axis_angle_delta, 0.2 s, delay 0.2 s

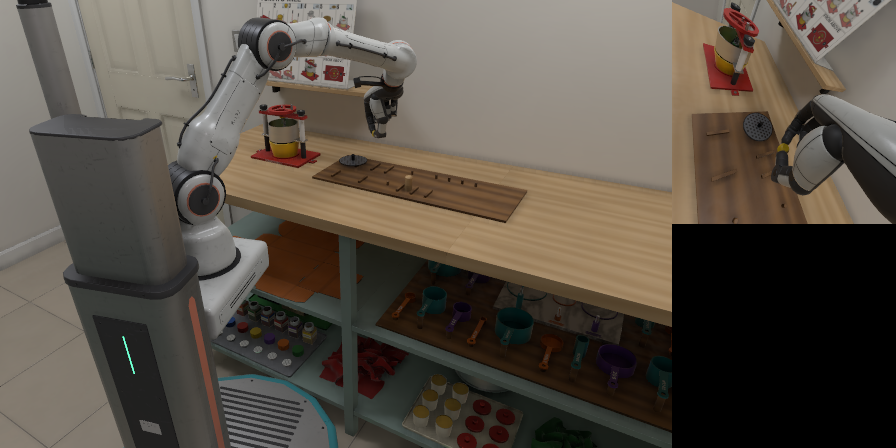R 687 -278 988, 2 0 -100, 87 48 2, 6, tips 24 46 155, 26 82 157, 9 63 90, -14 60 80, -31 59 73. Base. Camera -795 -582 1495, 84 25 -48, 27 -96 -3

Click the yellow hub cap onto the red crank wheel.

position: 2.3 8.9 3.3; rotation: 0.16 0.00 0.99 4.2; gripper: 0.0; thumb: 0.0 0.5 -0.2; index: 0.0 -0.4 -0.2; middle: 0.0 -0.1 0.0; ring: 0.0 0.0 0.0; little: 0.0 0.0 0.0
base: 0.0 0.0 0.0
